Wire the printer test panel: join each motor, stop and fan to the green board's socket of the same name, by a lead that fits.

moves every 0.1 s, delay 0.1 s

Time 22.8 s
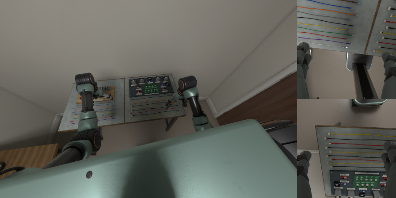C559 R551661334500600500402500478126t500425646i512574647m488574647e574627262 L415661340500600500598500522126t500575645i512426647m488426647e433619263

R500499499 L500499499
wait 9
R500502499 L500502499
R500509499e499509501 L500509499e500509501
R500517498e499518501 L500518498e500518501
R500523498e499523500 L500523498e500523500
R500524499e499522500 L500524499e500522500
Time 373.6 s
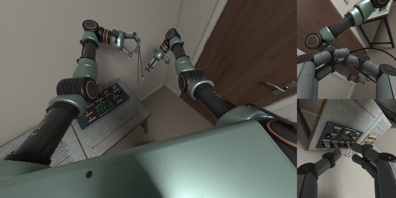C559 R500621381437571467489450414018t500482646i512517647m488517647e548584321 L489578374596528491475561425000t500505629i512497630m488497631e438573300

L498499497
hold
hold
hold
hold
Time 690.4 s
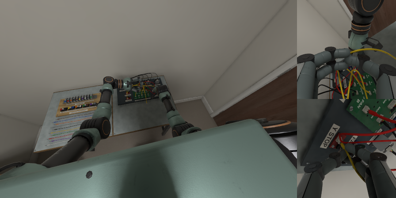C559 R519688382492583556426458552000t500493645i512505647m488501646e544625273 L490645366593531521497561421000t500506630i512497630m488497631e443610276

Rt500506498
hold
hold
R500497499
R500495499
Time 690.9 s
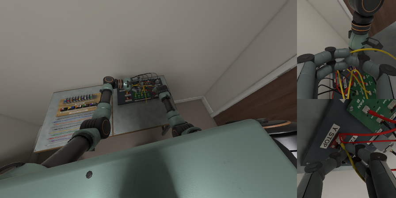C559 R519688382492583556426458552000t500493646i512506647m488501647e544625273 L490645366593531521497561421000t500506630i512497630m488497631e444610276

R500495500
hold
R501500500
R501502499
R500502499
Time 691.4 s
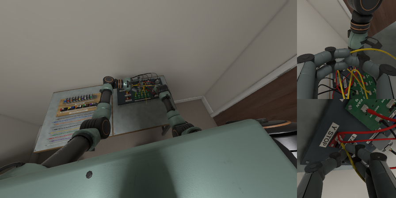C559 R519687382492583556426458552000t500493646i512506647m488501647e544625273 L490645366593531521497561421000t500506630i512497630m488497631e443610276

R500502498
hold
hold
R500501499
hold
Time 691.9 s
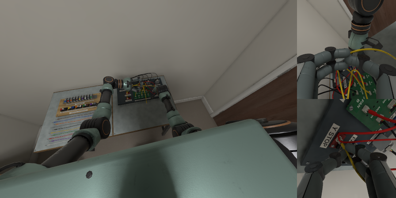C559 R519688382492582556426458552000t500493646i512506647m488501647e544625273 L490645366593531521497561421000t500506630i512497630m488497631e444610276

hold
R501500499
R501498499
R501495499
R500492499
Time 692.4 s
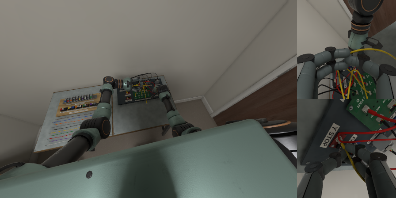C559 R519687382492583556426458552000t500493646i512506647m488501647e544625273 L490645366593531521497561421000t500506630i512497630m488497631e443610276

hold
hold
Rt500505498i500494498
Rt500504498i500495498m500497499
hold
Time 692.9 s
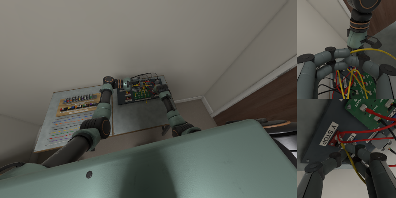C559 R519686382492583556426458552000t500493646i512506647m488501647e544625272 L490645366593531521497561421000t500506630i512497630m488497631e443610276

R499500500500503499500
R499501500499506498500
R498502499499505498500
R499503499
R500503499
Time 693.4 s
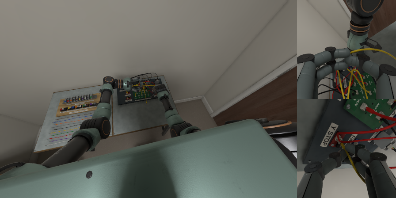C559 R519687382497583555428460557000t500493646i512505647m488501647e542625273 L490645366593531521497561421000t500506630i512497630m488497631e444610276

R501503499
hold
hold
R501500498500500500500
Rt500505498m500496498
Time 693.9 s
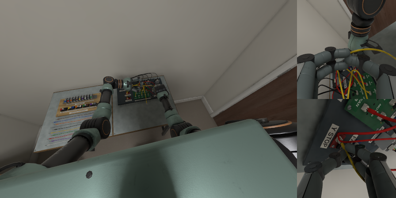C559 R519688382497583555428460557000t500493646i512505647m488501647e542625274 L490645366593531521497561421000t500506630i512497630m488497631e443610276

Ri500494498
Rt500506498m500495498
R500497499
R500495499t500506497
hold
